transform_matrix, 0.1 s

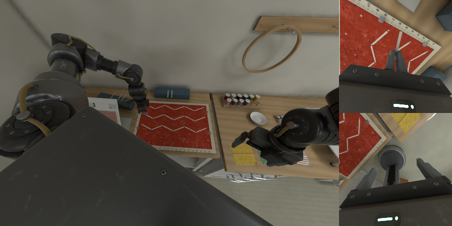R 354 -155 1108, 0 0 -100, 0 -100 0, 110. L 380 401 902, 0 1 -100, 74 67 1, 6. Base. Head 32 56. Camera 110 37 1520, 47 30 -83, 53 -85 0
right matrix: 1.000 0.000 0.001 0.354 0.000 -1.000 0.002 -0.155 0.001 -0.002 -1.000 1.108; gripper: 0.110
left matrix: -0.670 0.742 0.004 0.380 0.742 0.670 0.013 0.401 0.007 0.012 -1.000 0.902; gripper: 0.006
base: 0.000 0.000 0.000
head: 0.558 0.978

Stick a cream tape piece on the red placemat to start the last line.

right matrix: 1.000 0.000 0.001 0.354 0.000 -1.000 0.002 -0.154 0.001 -0.002 -1.000 1.108
left matrix: -0.424 0.906 0.003 0.336 0.906 0.424 0.000 0.355 -0.002 0.003 -1.000 0.892; gripper: 0.003
